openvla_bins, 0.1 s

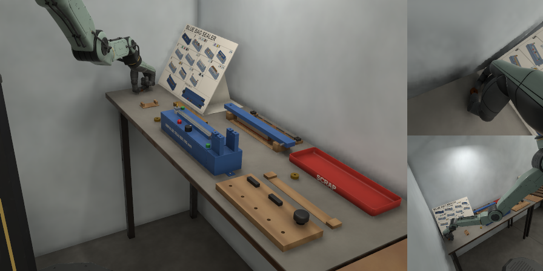R -271 -194 1942, -3 90 44, 50 -37 78, 5, tips 23 38 128, 24 72 130, 8 52 81, -13 50 72. Base. Camera 671, 2 -90 -43

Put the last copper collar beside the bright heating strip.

128 128 128 128 128 128 0 128 128 128 128 128 128 128 128 128 128 128 128 128 128 128
